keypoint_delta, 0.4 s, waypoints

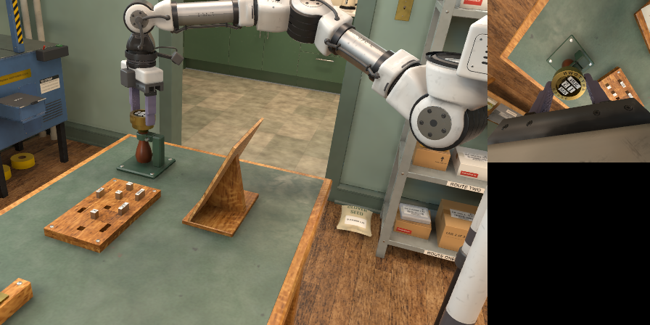R -211 364 949, -1 100 0, 66 0 -75, 58. Base. Camera 497, 3 44 90, 100 -8 0

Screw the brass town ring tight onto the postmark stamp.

R501499500509500495490500505 B500500500
